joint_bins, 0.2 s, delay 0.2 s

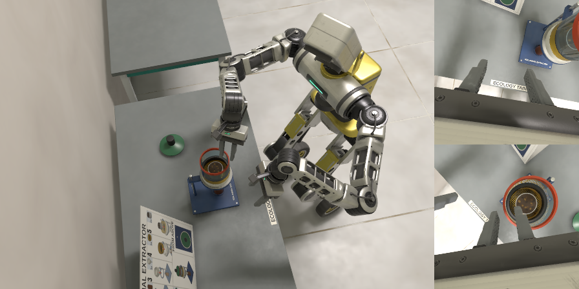R joints 95 0 -58 65 -108 99 21, 536 62 308, 30 26 -92, 64 -77 -1, 27. L joints 82 45 -51 99 -105 101 26, 524 217 270, 42 -15 -90, -34 -94 0, 64. Torso joints 321. Base. Camera 839 631 1482, -22 -46 -86, -86 52 -6

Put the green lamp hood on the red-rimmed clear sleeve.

124 153 122 147 134 126 135 105 128 128 128 128 128 128 128 148 128 128 128 128
